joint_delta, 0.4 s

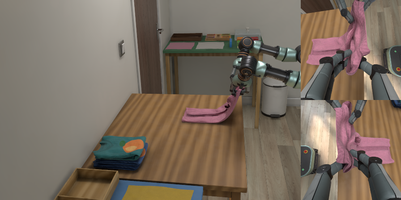R joints 37 -6 70 30 -93 5, 641 -60 171, 18 57 -80, 98 -1 21, 0, tips 0 -8 146, 12 5 148, -12 6 147. L joints 38 -6 69 30 -93 4, 642 56 170, 17 -57 -80, -98 1 -21, 0, tips 0 11 147, 12 -5 148, -12 -5 148. Torso joints 783. Base. Camera 692 1731 861, 22 -89 -39, -98 -21 -7

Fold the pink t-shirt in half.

R509501450494532481500t500526485i500478488m500480489 L508501453496534486501t500473485i500522489m500521489 B500500500
